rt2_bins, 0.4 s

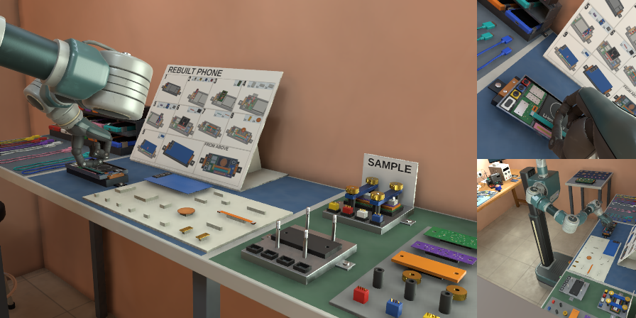R 508 111 29, 0 0 -100, 100 2 0, 0, tips 17 40 106, 20 51 107, 7 45 64, -10 42 57, -22 41 52. Base. Camera -48 -876 332, 72 65 -25, 68 -74 1

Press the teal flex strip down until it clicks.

0 127 126 114 128 128 128 255 128 128 128 128 129 129 128 128 129 128 127 129 128 128 129 128 128 128
